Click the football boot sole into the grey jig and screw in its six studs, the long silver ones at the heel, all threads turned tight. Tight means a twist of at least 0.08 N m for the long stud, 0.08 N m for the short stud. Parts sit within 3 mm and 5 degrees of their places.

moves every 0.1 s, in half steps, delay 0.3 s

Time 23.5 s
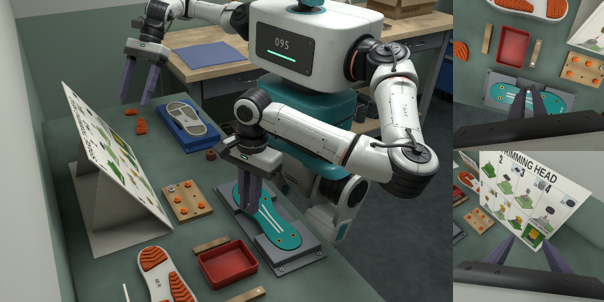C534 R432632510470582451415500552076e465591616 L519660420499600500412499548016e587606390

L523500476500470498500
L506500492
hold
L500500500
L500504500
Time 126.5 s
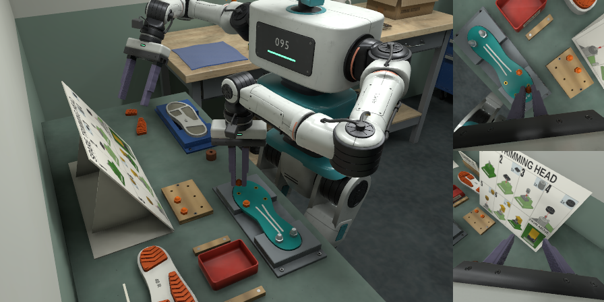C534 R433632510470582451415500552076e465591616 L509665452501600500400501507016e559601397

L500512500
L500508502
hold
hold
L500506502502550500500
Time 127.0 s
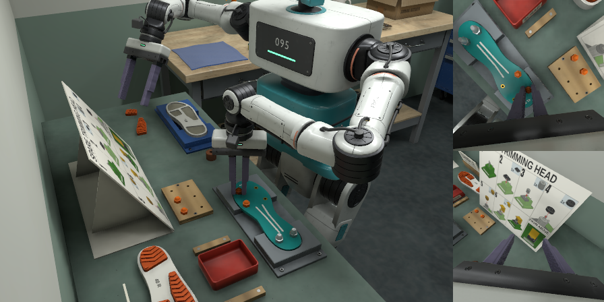C534 R433632510470582451415500552076e465591616 L509669452500600499400500507016e560603397

L500506502502598500500
L500506502500614500500
L500506502500616500500e498484498
L500506502500618500500
L502506502500618500500
L502506502500616498500
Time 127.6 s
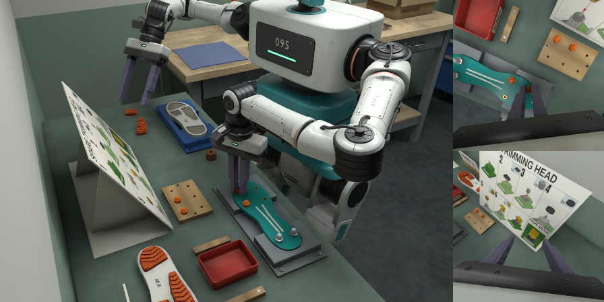C534 R433632510470582451415500552076e465591616 L509669452499600500427500568016e559600397

L502506500500616498500
L502506500500618498500
L502506500500618498500
L502506500500618500500
L502506500500616500500e498486500
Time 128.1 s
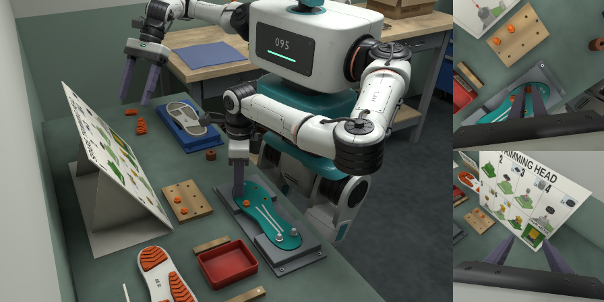C534 R433632510470582451415500552076e465591616 L509669452499600500527500596016e559597396

L502506500500616498500
L502504500500618498500
L502504500500618500500
L502504500500616500500
L500504500500616500500
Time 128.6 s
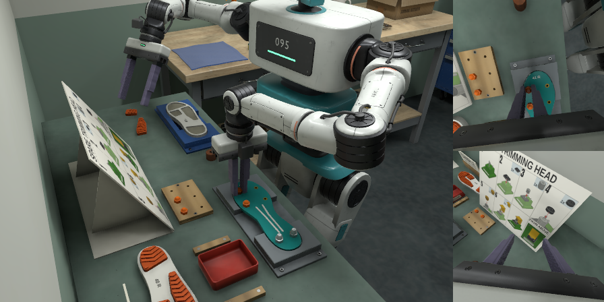C534 R433632510470582451415500552076e465591616 L509669452500600500598500520016e559594396

L500504500498618500500
L500504500498618500500
L500504500500618500500
L500504500500616500500e495488503
L500504500500616500500
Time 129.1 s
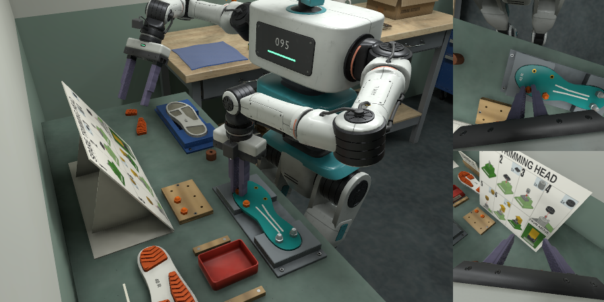C534 R433632510470582451415500552076e465591616 L509669452500600500562500422016e558593396

L500504500500618500500
L500504500500610500510
L500504500500568500509
L500504500500524500500
hold
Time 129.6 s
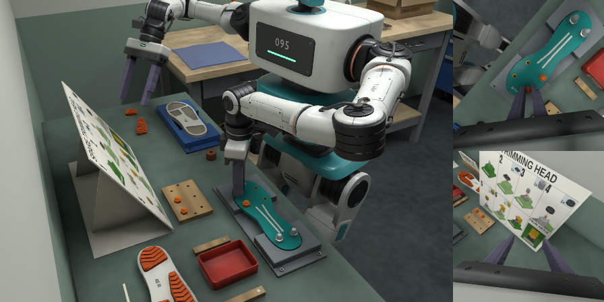C534 R433632510470582451415500552076e465591616 L509669452500600500460500409016e558591396

hold
hold
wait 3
L500500500500452500500
L500500500500404500500
L500500500500386500500e500500500
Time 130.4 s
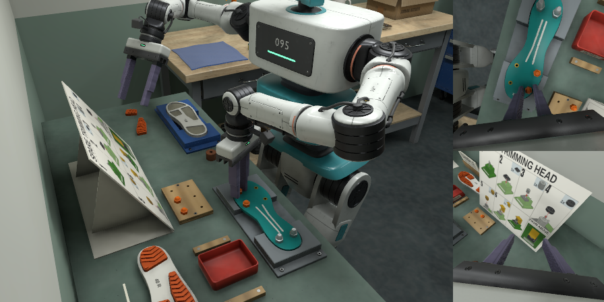C534 R433632510470582451415500552076e465591616 L509670452500600500442500418025e558591396

L500500500500386500500
L500500502500386500500
L500502500500384500500
L500502500500384500500
L500500500500384500500
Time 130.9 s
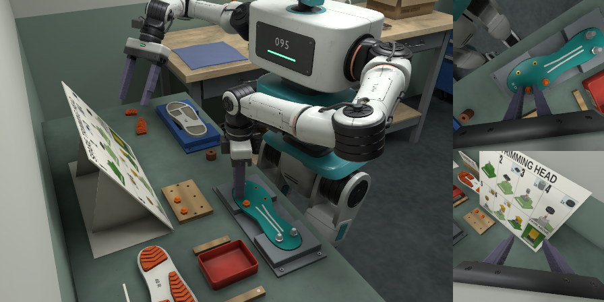C534 R433632510470582451415500552076e465590616 L509670452500600500527500404025e558592396

L500500500500384500500
L500500500500386500500e500502500
L500500500500386500500
L500500500500384500500
L500500500500384500500
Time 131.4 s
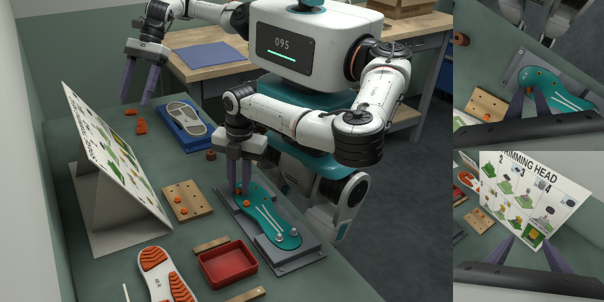C534 R433632510470582451415500552076e465590616 L509670452500600500598500481025e558594396

L500500500500386502500
L500500500500386502500
L500500500500384500500
L500500500500384500500e500502500
L500500500500386500500
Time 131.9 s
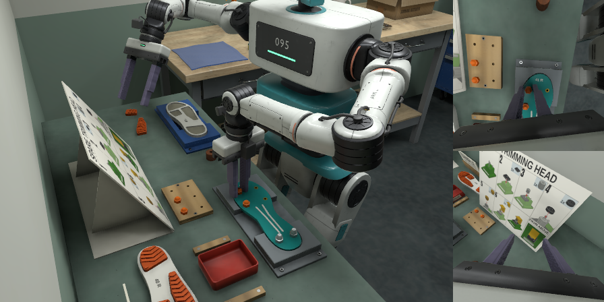C534 R433632510470582451415500552076e465590616 L509670452500600500563500578025e559597396

L500500500500386500500
L500502500500384500500
L500500500500384500500
L500500500500384500500
L500500500500384500500
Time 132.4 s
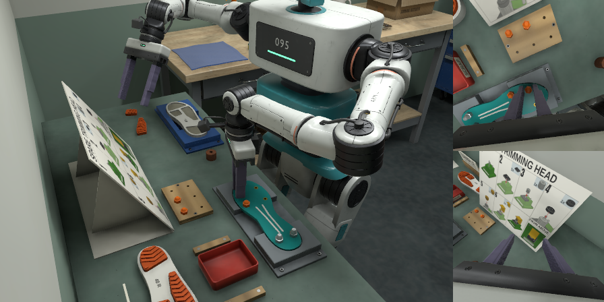C534 R433632510470582451415500552076e465591616 L509670452500600500470500596025e559599396

L500500500500394500475
L500500500500434500500
L500500500500476500500
hold
hold
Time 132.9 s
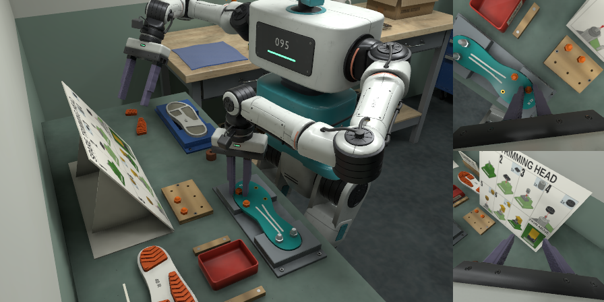C534 R433632510470582451415500552076e465591616 L509670452500600500401500514025e560603397

hold
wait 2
L500500500500550500500e498486498
L500500500500598500500
L500500500500614500500
L500500500500614500500
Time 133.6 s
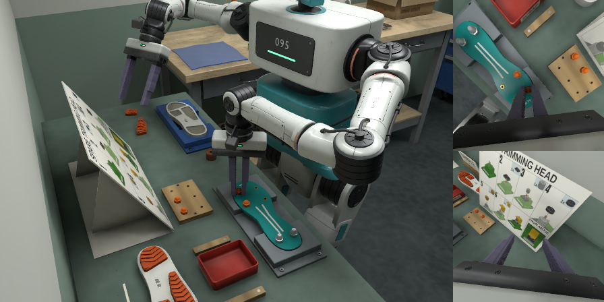C534 R433632510470582451415500552076e465591616 L509670452500600500401500514016e560602397

L500500500500614500500
L500500500500614500500
L500500500500616500500
L500500500500616500500e498482498
L500500500500616500500
